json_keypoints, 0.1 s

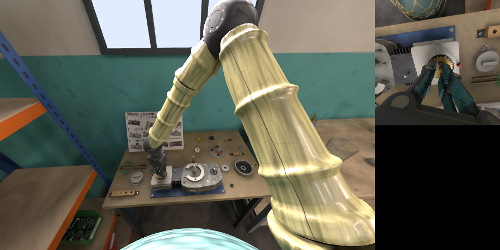R 554 115 929, 6 -2 -100, 41 91 1, 16. Camera 136 -7 1576, 79 -6 -61, -7 -100 0
{"arm": {"points": [546.8, 117.6, 1049.0, 546.6, 98.5, 929.1, 561.6, 131.4, 929.3]}}

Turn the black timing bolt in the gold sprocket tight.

{"arm": {"points": [548.4, 123.5, 1048.8, 557.5, 106.7, 929.0, 554.6, 142.7, 929.2]}}
